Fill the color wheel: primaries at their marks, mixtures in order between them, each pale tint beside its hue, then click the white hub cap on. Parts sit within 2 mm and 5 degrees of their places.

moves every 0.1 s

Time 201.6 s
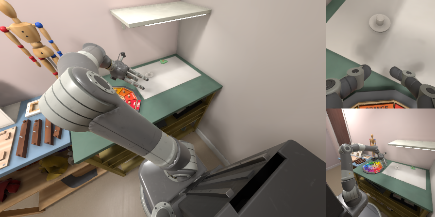C553 R449620410535580549584496446034t500470676i530623658m500527678r470624657e462543287

R535501552501474501500
R535500551500474501500
R533500547500476501500e526491525
R529500544501478501500e518497524
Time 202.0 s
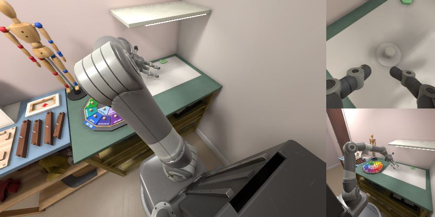C553 R461620429517580557597497476034t500470676i530623658m500527678r470624657e474537298

R527500541501479500500e518499527
R528500539500480500500e520500529
R526500537500482501500e520502531
R525500537500482501500e520505533
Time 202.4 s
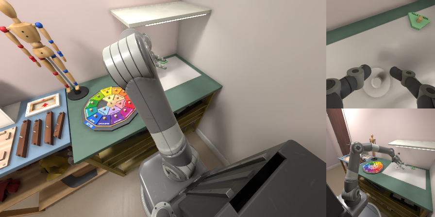C553 R472620447499581559600496506034t500470676i530623658m500527678r470624657e482538311

R525500537500482501500e519508535
R525500537501482501500e517512536
R526500539501481501500e516518541
R528501541500480500500e516526547
